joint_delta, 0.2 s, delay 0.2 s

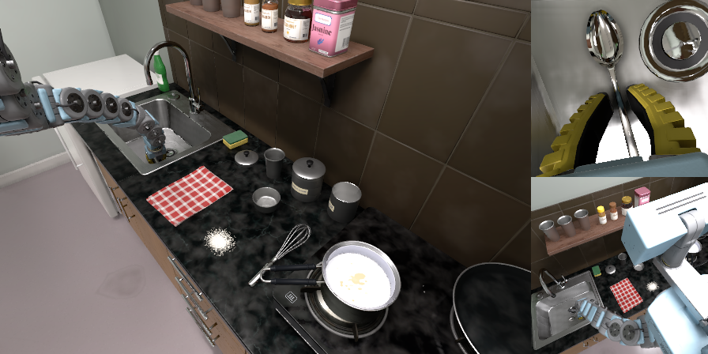R joints -69 21 16 -5 49 -13 -80, 539 460 691, 3 36 -93, 99 -11 -1, 20. Torso joints 336. Base. Camera 158 -716 1633, 51 54 -67, 74 -67 2

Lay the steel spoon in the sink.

R495503504497499500495515 B500500500
